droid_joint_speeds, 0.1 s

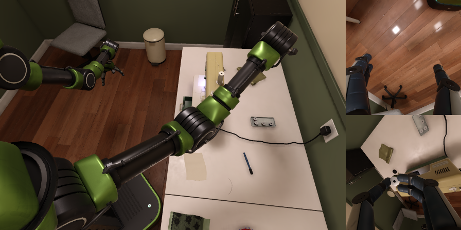R joints -1 61 61 23 -64 165, 870 -139 1164, 29 23 -93, -89 -29 -35, 12, tips 0 -33 146, 12 -3 138, -12 -6 136. L joints 41 32 51 -27 -113 -45, 442 593 755, 0 0 -100, -100 0 0, 126, tips 0 75 145, 12 -74 147, -12 -74 147. Torso joints 610. Camera 239 -391 1690, 30 44 -85, 78 -63 -4

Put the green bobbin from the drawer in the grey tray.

[0.30, 0.48, -0.78, 0.09, 0.02, -0.01, 1.00, 0.000, 0.000, 0.000, 0.000, 0.000, 0.000, 0.000, 0.000, 0.000, 0.00, 0.00, 0.00, 0.00, 0.00, 0.00, 0.00, 0.000, 0.000, 0.000, 0.000, 0.000, 0.000, 0.000, 0.000, 0.000, 0.000]
